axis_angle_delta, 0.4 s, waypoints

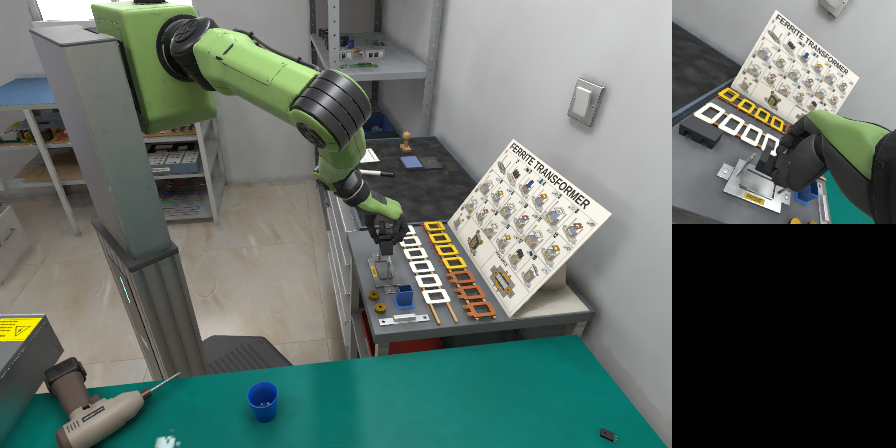R 321 -423 954, 7 -5 -100, 74 -66 9, 22, tips 15 28 124, 24 65 125, 6 65 125, -10 39 60. Base. Camera -313 -947 1519, 57 62 -54, 74 -68 -1

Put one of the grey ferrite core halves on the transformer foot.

position: -0.3 -0.2 -4.6; rotation: 0.77 -0.05 0.63 9.7; gripper: 0.7; thumb: 0.2 1.7 -0.5; index: -0.1 -1.0 -0.3; middle: 0.0 -0.7 -0.3; ring: 0.0 0.0 0.0
base: 0.0 0.0 0.0
